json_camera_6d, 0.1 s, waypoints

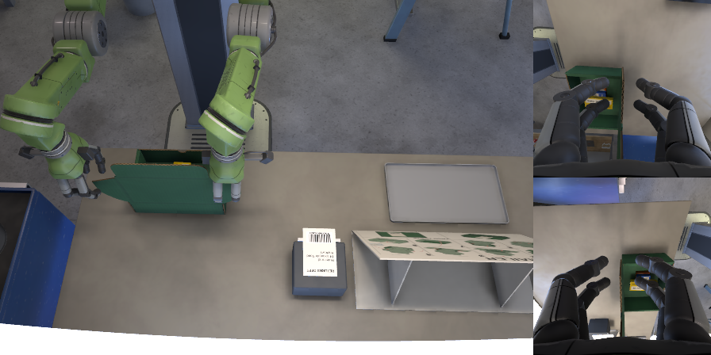R -390 6 997, 7 44 89, 3 -90 44, 38, tips 18 -27 147, 18 27 146, -18 27 146, -18 -27 146. L -86 14 994, -7 44 89, 1 90 -44, 37, tips 19 27 147, 18 -26 147, -18 -27 146, -18 26 147. Base. Camera 1898, 0 -45 -89
{"right": {"position": [-0.390, 0.006, 0.997], "rotation": [-0.997, 0.006, 0.080, 0.031, -0.897, 0.441], "gripper": 0.038, "thumb": [0.018, -0.027, 0.147], "index": [0.018, 0.027, 0.146], "middle": [-0.018, 0.027, 0.146], "ring": [-0.018, -0.027, 0.146]}, "left": {"position": [-0.086, 0.014, 0.994], "rotation": [0.997, 0.021, 0.069, 0.011, 0.897, -0.441], "gripper": 0.037, "thumb": [0.019, 0.027, 0.147], "index": [0.018, -0.026, 0.147], "middle": [-0.018, -0.027, 0.146], "ring": [-0.018, 0.026, 0.147]}, "base": [0.000, 0.000, 0.000]}

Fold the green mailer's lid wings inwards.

{"right": {"position": [-0.361, 0.007, 0.997], "rotation": [-0.996, 0.004, 0.085, 0.034, -0.896, 0.443], "gripper": 0.038, "thumb": [0.018, -0.027, 0.147], "index": [0.018, 0.028, 0.146], "middle": [-0.018, 0.027, 0.147], "ring": [-0.018, -0.027, 0.146]}, "left": {"position": [-0.086, 0.014, 0.994], "rotation": [0.997, 0.022, 0.070, 0.011, 0.898, -0.440], "gripper": 0.037, "thumb": [0.019, 0.027, 0.147], "index": [0.018, -0.027, 0.147], "middle": [-0.018, -0.027, 0.147], "ring": [-0.018, 0.027, 0.147]}, "base": [0.000, 0.000, 0.000]}
